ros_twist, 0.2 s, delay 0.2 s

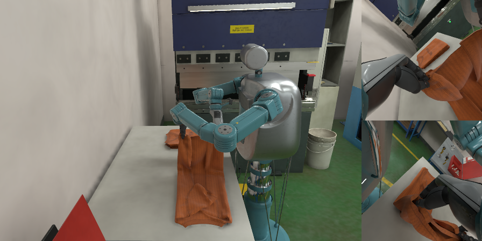R 270 98 244, -1 -19 -98, 3 98 -19, 0, tips 14 42 125, 17 56 125, 4 54 125. L 462 95 245, 2 -14 -99, -3 99 -14, 0, tips 16 -35 124, 22 -46 124, 7 -47 125. Base. Camera 423 1410 811, 3 -94 -34, -100 -3 -3

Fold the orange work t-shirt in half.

right_twist: {linear: {x: 0.000, y: 0.092, z: 0.055}, angular: {x: -0.06, y: 0.00, z: 0.00}}
right_gripper: {position: 0.000}
right_thumb: {thumb_x: 0.000, thumb_y: 0.000, thumb_z: 0.000}
right_index: {index_x: 0.000, index_y: 0.000, index_z: 0.000}
right_middle: {middle_x: 0.000, middle_y: 0.000, middle_z: 0.000}
left_twist: {linear: {x: 0.004, y: 0.092, z: 0.054}, angular: {x: -0.06, y: -0.01, z: -0.01}}
left_gripper: {position: 0.000}
left_thumb: {thumb_x: 0.000, thumb_y: 0.000, thumb_z: 0.000}
left_index: {index_x: 0.000, index_y: 0.000, index_z: 0.000}
left_middle: {middle_x: 0.000, middle_y: 0.000, middle_z: 0.000}
cmd_vel: {linear: {x: 0.000, y: 0.000}, angular: {z: 0.00}}
